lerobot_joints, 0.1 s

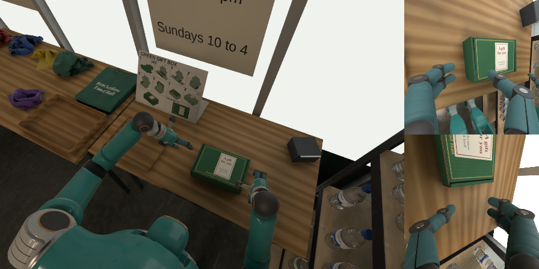R joints 33 12 -3 127 14 -115 16, 469 -187 148, 55 10 -83, 83 7 56, 59, tips 0 -38 146, 12 38 147, -12 37 146. L joints 43 36 -11 112 61 -98 136, 488 146 170, 32 -44 -84, -7 -90 44, 60, tips 0 39 146, 12 -38 147, -12 -38 146. Torso joints 484. Base. Camera 128 -106 904, 51 23 -83, 44 -90 2
{"right_j1.pos": 32.5, "right_j2.pos": 12.1, "right_j3.pos": -2.7, "right_j4.pos": 127.4, "right_j5.pos": 14.4, "right_j6.pos": -115.1, "right_j7.pos": 16.0, "right_grip.pos": 47, "right_thumb_x.pos": 0.0, "right_thumb_y.pos": -38.4, "right_thumb_z.pos": 145.6, "right_index_x.pos": 11.5, "right_index_y.pos": 37.6, "right_index_z.pos": 146.7, "right_middle_x.pos": -11.5, "right_middle_y.pos": 37.3, "right_middle_z.pos": 146.4, "left_j1.pos": 43.1, "left_j2.pos": 35.9, "left_j3.pos": -11.2, "left_j4.pos": 112.2, "left_j5.pos": 60.9, "left_j6.pos": -98.1, "left_j7.pos": 136.4, "left_grip.pos": 47, "left_thumb_x.pos": 0.0, "left_thumb_y.pos": 38.8, "left_thumb_z.pos": 145.6, "left_index_x.pos": 11.5, "left_index_y.pos": -38.1, "left_index_z.pos": 146.7, "left_middle_x.pos": -11.5, "left_middle_y.pos": -38.3, "left_middle_z.pos": 146.4, "t1.pos": 484.1, "forward.pos": 0.0, "left.pos": 0.0, "turn_left.pos": 0.0}

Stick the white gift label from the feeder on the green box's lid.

{"done": true}
